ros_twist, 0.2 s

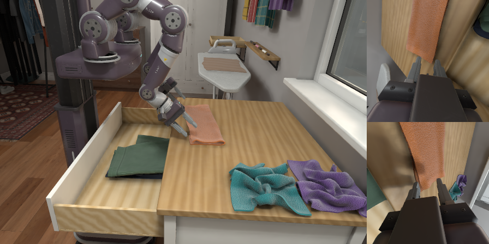R 392 -196 210, 72 0 -69, 69 10 72, 45. L 336 143 206, 71 -11 -70, -71 -15 -69, 35. Base. Camera 395 -1115 680, -3 90 -43, 100 5 3

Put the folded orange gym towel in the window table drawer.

right_twist: {linear: {x: -0.001, y: -0.003, z: -0.004}, angular: {x: 0.00, y: 0.00, z: 0.00}}
right_gripper: {position: 0.045}
left_twist: {linear: {x: 0.000, y: 0.000, z: 0.000}, angular: {x: 0.00, y: 0.00, z: 0.00}}
left_gripper: {position: 0.035}
cmd_vel: {linear: {x: 0.000, y: 0.000}, angular: {z: 0.00}}
